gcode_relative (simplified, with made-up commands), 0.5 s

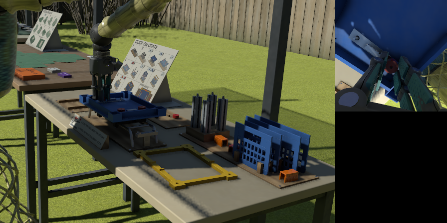R 524 67 128, 1 0 -100, -91 -42 -1, 23. Base. Camera -112 -1554 562, 48 83 -27, 87 -49 5

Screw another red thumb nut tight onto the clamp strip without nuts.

G91 G1 X-0.1 Y0.8 Z0.0 A0.1 B-0.1 C41.0 S37.8
